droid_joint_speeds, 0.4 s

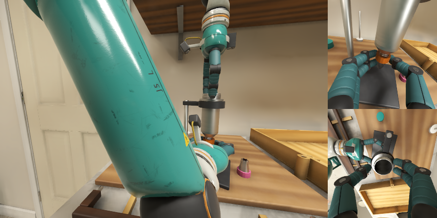R joints 124 65 -99 96 118 -84 79, 473 -188 229, -1 0 -100, 89 -46 -1, 49, tips 0 -34 146, 12 33 147, -12 32 147. L joints 122 1 -131 102 -2 -76 -105, 475 -191 86, 77 -62 -15, -59 -78 18, 19, tips 0 19 145, 12 -17 146, -12 -16 146. Torso joints 473. Base. Head -10 8. Camera 199 -16 225, 98 -17 -14, -17 -99 0

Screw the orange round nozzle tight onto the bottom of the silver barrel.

[-0.14, 0.02, 0.23, 0.00, -0.09, -0.15, -2.15, 0.60, 0.000, 0.000, 0.000, 0.000, 0.000, 0.000, 0.000, 0.000, 0.000, 0.02, 0.01, 0.01, 0.01, 0.00, -0.01, -0.01, 0.97, 0.000, 0.000, 0.000, 0.000, 0.000, 0.000, 0.000, 0.000, 0.000, -0.003, 0.000, 0.000, 0.000, 0.00, 0.00]
